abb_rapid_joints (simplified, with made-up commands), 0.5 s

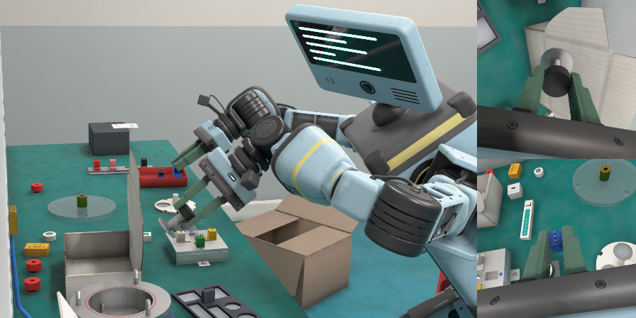R joints 125 32 -70 114 -135 83 63, 628 -72 144, 79 21 -57, 26 -97 0, 15. L joints 149 62 -92 121 -118 78 144, 603 303 163, 76 8 -65, 65 -15 74, 29. Torso joints 220. Base. Camera 587 1679 659, -5 -96 -27, -100 4 3
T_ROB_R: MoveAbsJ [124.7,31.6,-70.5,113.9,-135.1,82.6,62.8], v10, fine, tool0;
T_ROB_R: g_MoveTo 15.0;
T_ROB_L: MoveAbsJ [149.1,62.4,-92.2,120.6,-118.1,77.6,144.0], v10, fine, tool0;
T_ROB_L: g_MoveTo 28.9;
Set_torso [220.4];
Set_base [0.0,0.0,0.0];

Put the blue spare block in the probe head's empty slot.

T_ROB_R: MoveAbsJ [126.6,11.3,-75.5,107.7,-139.6,92.5,74.6], v300, fine, tool0;
T_ROB_R: g_MoveTo 9.6;
T_ROB_L: MoveAbsJ [149.1,62.4,-92.2,120.7,-118.2,77.6,144.0], v10, fine, tool0;
T_ROB_L: g_MoveTo 0.1;
